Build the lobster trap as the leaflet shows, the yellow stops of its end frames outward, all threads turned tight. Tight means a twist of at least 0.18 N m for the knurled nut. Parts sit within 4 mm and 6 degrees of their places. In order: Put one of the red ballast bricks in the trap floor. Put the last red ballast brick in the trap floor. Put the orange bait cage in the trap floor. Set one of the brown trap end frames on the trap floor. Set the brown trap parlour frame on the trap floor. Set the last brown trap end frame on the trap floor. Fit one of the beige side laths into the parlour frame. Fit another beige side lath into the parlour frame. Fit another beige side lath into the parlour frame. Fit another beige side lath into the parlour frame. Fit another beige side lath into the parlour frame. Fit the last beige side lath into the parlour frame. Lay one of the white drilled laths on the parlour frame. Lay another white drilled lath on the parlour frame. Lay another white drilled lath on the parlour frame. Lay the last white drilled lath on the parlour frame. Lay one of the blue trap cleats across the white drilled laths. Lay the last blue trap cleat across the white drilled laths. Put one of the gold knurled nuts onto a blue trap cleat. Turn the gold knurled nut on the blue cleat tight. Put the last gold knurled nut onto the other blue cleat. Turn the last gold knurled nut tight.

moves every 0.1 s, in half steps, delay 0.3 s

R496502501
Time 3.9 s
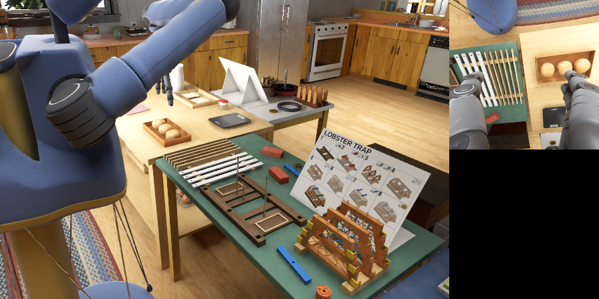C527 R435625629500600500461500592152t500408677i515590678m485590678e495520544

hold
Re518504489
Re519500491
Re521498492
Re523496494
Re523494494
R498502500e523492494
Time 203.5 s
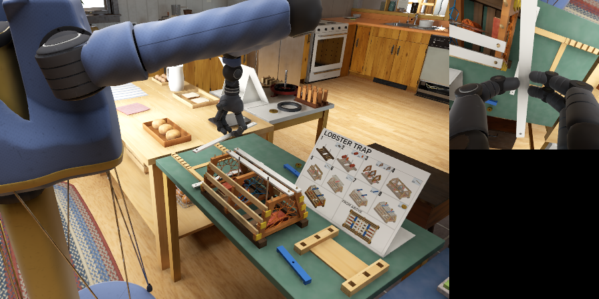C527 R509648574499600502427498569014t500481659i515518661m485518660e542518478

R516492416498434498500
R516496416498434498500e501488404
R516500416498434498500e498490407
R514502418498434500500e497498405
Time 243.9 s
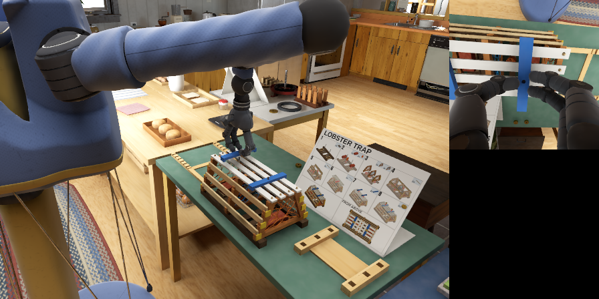C527 R516648533498600503444497583014t500480659i515517660m485517660e545522437

R498512502
R496514503
R496512503500502500500
R496510503
R496508501
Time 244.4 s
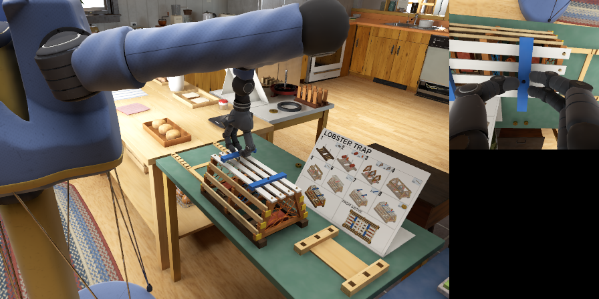C527 R516650533497600503444496583014t500480659i515517660m485517660e546523437

R496508501
R496510503
R496510503
hold
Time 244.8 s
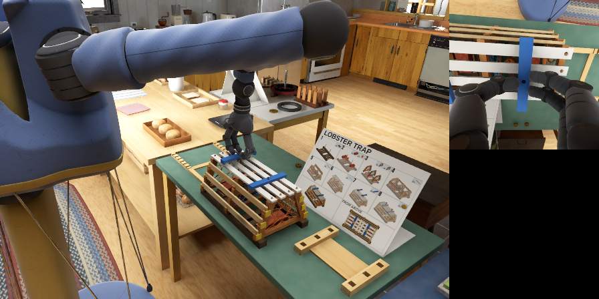C527 R516651533497600503445496583014t500480659i515517660m485517660e546524438

hold
hold
R496504501
R496508501
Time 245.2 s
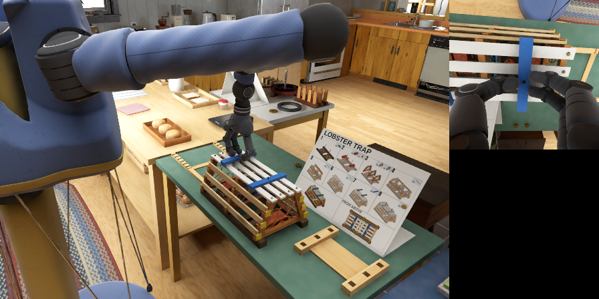C527 R516653533497600503445496583014t500480659i515517661m485517660e546525438

R496508503
R496506503
hold
R496506501
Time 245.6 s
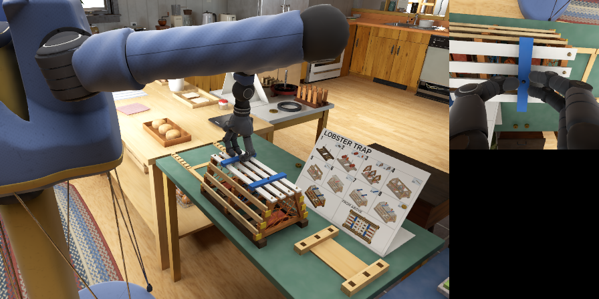C527 R516654533497600503445496583014t500480659i515517661m485517660e546526438

hold
R496508501
R496512501
hold
